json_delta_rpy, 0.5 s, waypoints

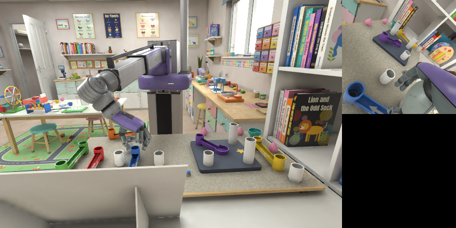R 733 93 128, 0 0 -100, -21 98 0, 39, tips 15 21 122, 23 75 123, 6 75 123, -8 31 78, -18 33 70. Base. Camera 1247 318 415, -94 -18 -30, -18 98 -2

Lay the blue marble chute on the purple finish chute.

{"arm": {"position": {"x": 4.6, "y": -16.7, "z": -25.9}, "rotation": {"roll": -0.1, "pitch": 0.1, "yaw": 1.4}, "thumb": {"thumb_x": 0.1, "thumb_y": -0.2, "thumb_z": 0.0}, "index": {"index_x": 0.0, "index_y": 0.2, "index_z": 0.0}, "middle": {"middle_x": 0.5, "middle_y": 0.1, "middle_z": 0.0}, "ring": {"ring_x": 0.0, "ring_y": -0.4, "ring_z": -0.3}, "little": {"little_x": 0.1, "little_y": -0.6, "little_z": 0.8}}, "base": {"forward": -0.1, "left": 0.2, "turn_left": 0.0}}
